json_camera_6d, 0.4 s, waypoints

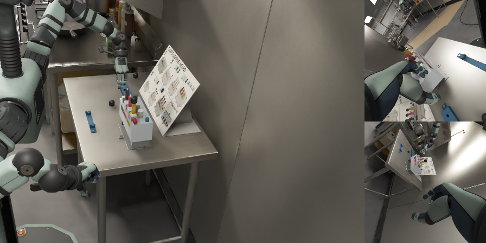R -265 187 1175, 23 68 70, 24 -73 64, 28, tips 13 11 104, 13 67 106, 5 37 62, -8 34 55. L -290 -179 1859, -11 83 55, -29 -56 78, 55, tips 13 -6 104, 20 -73 105, 6 -73 105, -8 -34 55. Base. Camera 1954, 10 -82 -56
{"right": {"position": [-0.265, 0.187, 1.175], "rotation": [-0.944, -0.023, 0.329, 0.240, -0.733, 0.637], "gripper": 0.028, "thumb": [0.013, 0.011, 0.104], "index": [0.013, 0.067, 0.106], "middle": [0.005, 0.037, 0.062], "ring": [-0.008, 0.034, 0.055]}, "left": {"position": [-0.290, -0.179, 1.859], "rotation": [-0.950, 0.080, -0.301, -0.293, -0.558, 0.776], "gripper": 0.055, "thumb": [0.013, -0.006, 0.104], "index": [0.020, -0.073, 0.105], "middle": [0.006, -0.073, 0.105], "ring": [-0.008, -0.034, 0.055]}, "base": [0.000, 0.000, 0.000]}

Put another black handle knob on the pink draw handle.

{"right": {"position": [-0.265, 0.187, 1.175], "rotation": [-0.944, -0.023, 0.329, 0.240, -0.733, 0.637], "gripper": 0.029, "thumb": [0.012, 0.011, 0.104], "index": [0.013, 0.067, 0.105], "middle": [0.005, 0.037, 0.061], "ring": [-0.008, 0.034, 0.055]}, "left": {"position": [-0.313, -0.159, 1.922], "rotation": [-0.722, 0.323, -0.612, -0.684, -0.465, 0.562], "gripper": 0.055, "thumb": [0.014, -0.005, 0.104], "index": [0.019, -0.073, 0.105], "middle": [0.005, -0.073, 0.105], "ring": [-0.008, -0.034, 0.055]}, "base": [0.000, 0.000, 0.000]}
